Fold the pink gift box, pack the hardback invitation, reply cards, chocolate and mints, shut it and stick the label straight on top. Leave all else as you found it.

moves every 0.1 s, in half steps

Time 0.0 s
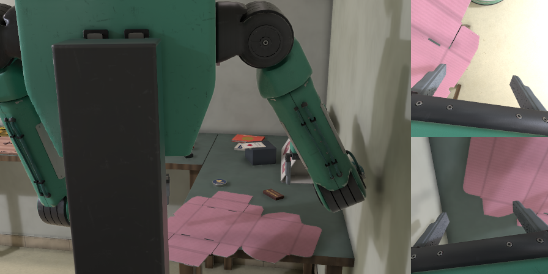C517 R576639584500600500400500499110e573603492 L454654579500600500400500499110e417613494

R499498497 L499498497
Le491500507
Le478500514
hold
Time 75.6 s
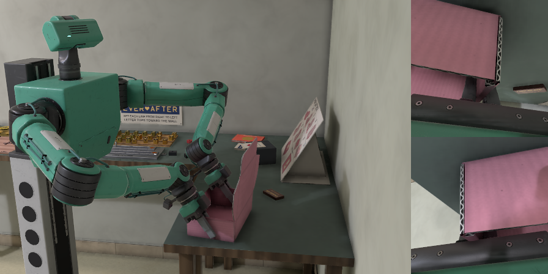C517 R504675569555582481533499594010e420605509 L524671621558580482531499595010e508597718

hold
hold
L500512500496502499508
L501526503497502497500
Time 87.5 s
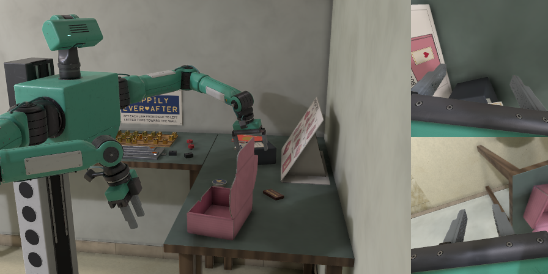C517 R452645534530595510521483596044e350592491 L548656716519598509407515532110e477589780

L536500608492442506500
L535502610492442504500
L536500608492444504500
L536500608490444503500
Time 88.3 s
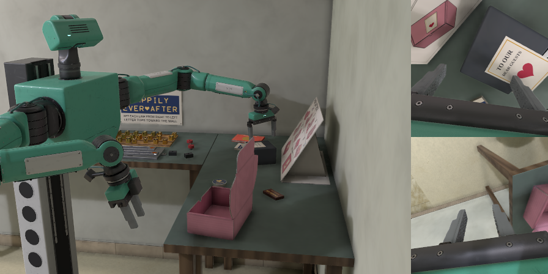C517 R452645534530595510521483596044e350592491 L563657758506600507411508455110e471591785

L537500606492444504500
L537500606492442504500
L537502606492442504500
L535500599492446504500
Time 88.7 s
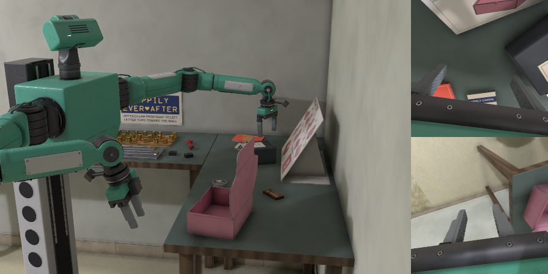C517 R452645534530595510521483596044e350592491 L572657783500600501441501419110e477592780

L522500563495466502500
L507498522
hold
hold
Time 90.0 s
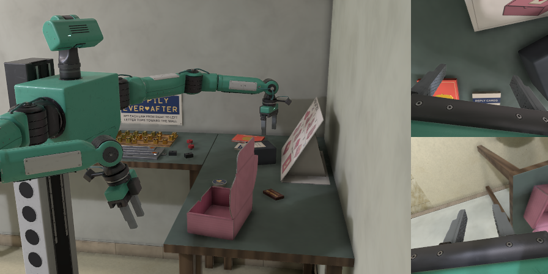C517 R452645534530595510521483596044e350592491 L574657788499600500449499414110e482593775

B509509526
B514515541
B516517545
B513514538
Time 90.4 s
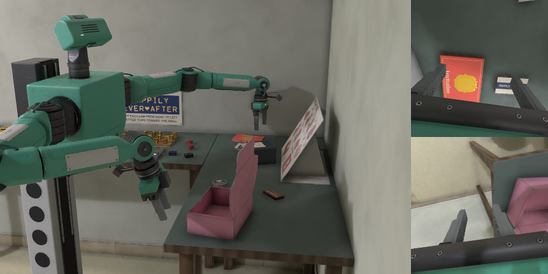C517 R473645548528595513510483598044e372592493 L565658814499600499459499409110e476593788

B508508522
hold
R491498490501500498500
hold
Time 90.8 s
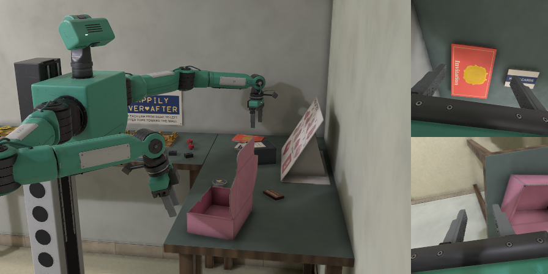C517 R475645550528595514508483598044e380592494 L562656819500600500461499408110e473592794

hold
hold
hold
hold
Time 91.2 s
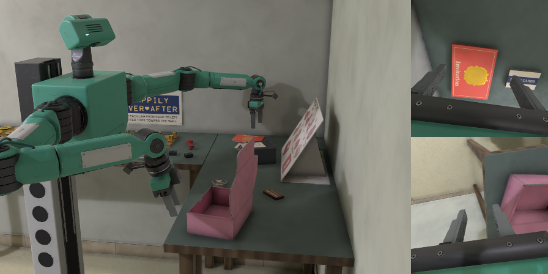C517 R476645550528595514508483598044e381592494 L562658819499600499461499408110e473593793

hold
hold
R498500499
L493506502503500499500
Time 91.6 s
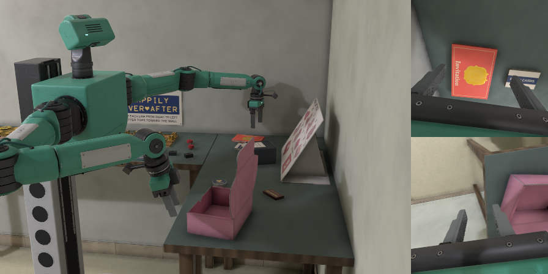C517 R476645550528595514508483598044e381592494 L562657819499600500461499408110e473593793

R498498499 L480524510505498498500
L467542516508496496500
L461550520510494495500
L462552518510494495500
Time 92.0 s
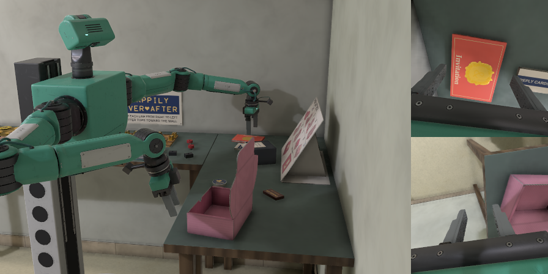C517 R476644550528595514508483598044e381592494 L556667823502600506464506407110e466594799

L464550519510496495500
L469546515510498495500
L480534508505498498500
L492522504
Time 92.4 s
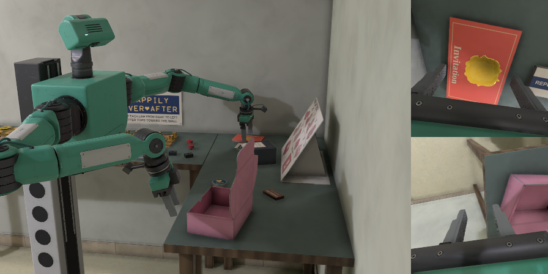C517 R476644550528595514508483598044e381592494 L551676826504599511466512407110e460596802

L502510507
L502504511496500501500
L501506509485500505500
L499508504478500507500
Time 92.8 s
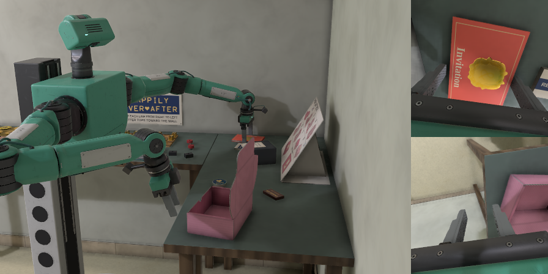C517 R476644550528595514508483598044e381592494 L552678827501600504466505406110e463598800

L499506497485500505500
hold
hold
hold
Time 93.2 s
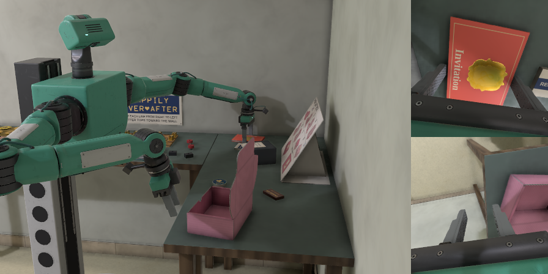C517 R476644550528595514508483598044e381592494 L552678827500600500466500406110e466599798

hold
L498498499500500500492
hold
L498498499500500500492
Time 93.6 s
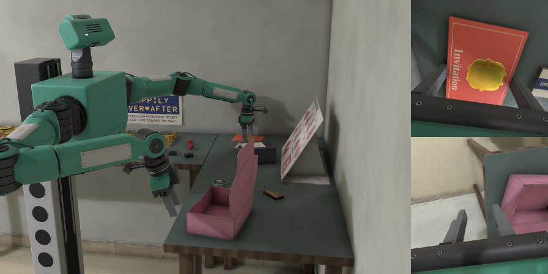C517 R476644550528595514508483598044e381592494 L552679827500600500466500406105e466599798

hold
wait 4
L498490499
L498472499
L498450499
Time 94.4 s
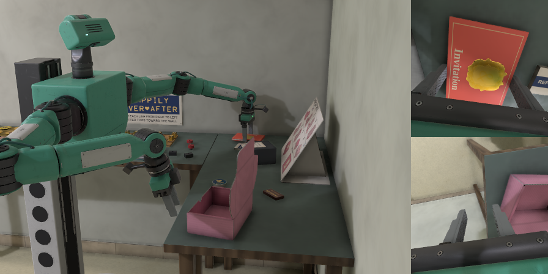C517 R476645550528595514508483598044e381592494 L552675827500600500466500406104e466599799

L496428499
L496414499
L499408497
L498422499
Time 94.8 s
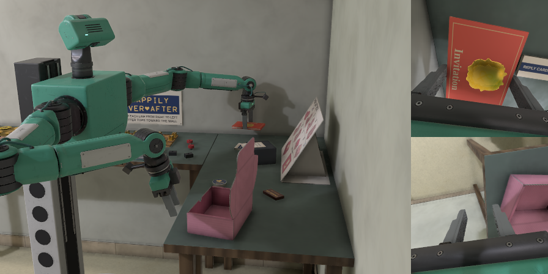C517 R476644550528595514508483598044e381592494 L552659827500600500466500406104e463594801

L499456497
hold
L498496499
hold
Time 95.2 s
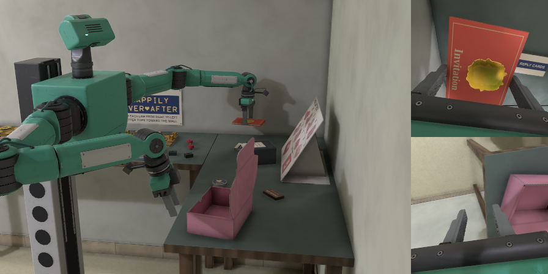C517 R476644550528595514508483598044e381592494 L552656827500600500466500406104e463592801

hold
hold
L496496499
L496496501
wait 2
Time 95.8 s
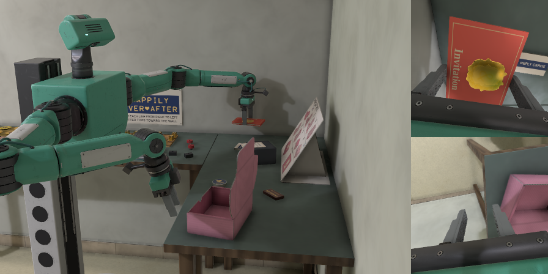C517 R476644550528595514508483598044e381592494 L552655827500600500466500406104e462592801

hold
R512502515500496500500 L491496454501510498500
R527502526500492500500 L483496409501518498500
R522502523 L477496386500522500500e463492521
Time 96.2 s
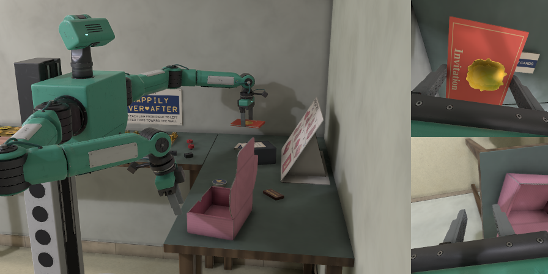C517 R480645554527595515504484599044e386592494 L550655816501600501459501409104e458592804

L478498386497522501500
L477498386497522501500
R496500499 L476498388498522499500
L478498386498522499500
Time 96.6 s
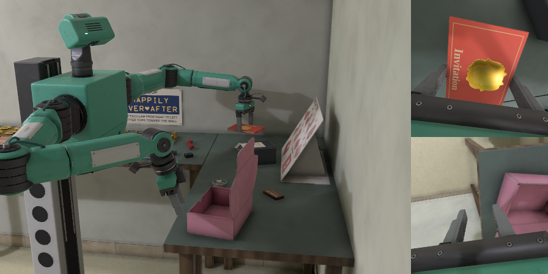C517 R480645554527595515504483599044e387592495 L546656794501600500445500417104e453591806

L480498389500522500500
L478498386499522502500
L478498388497522501500
L478498388498522499500
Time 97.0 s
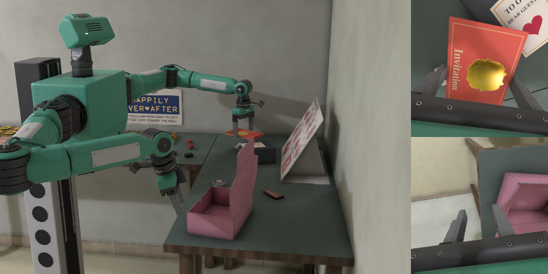C517 R480645554527595515504483599044e387592495 L542656771500600500432500426104e454592806

L478498388500522500500
L479498391500522500500
L479498391500522500500
L479498391498522499500
